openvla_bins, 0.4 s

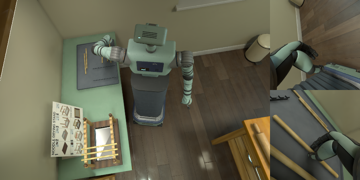R -355 -403 1839, 6 41 91, -99 10 2, 12, tips 13 27 105, 18 54 107, 4 50 106. L 506 125 1828, -34 39 85, -65 55 -52, 30, tips 13 -18 104, 17 -61 105, 3 -60 105. Base. Camera 2300, -6 -41 -91

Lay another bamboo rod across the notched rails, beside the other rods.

128 126 125 128 128 128 2 128 134 126 128 125 126 128 125 127 128 128 128 128 128 128 94 128 128 128 128 128 128 128 128 128 128 128 128
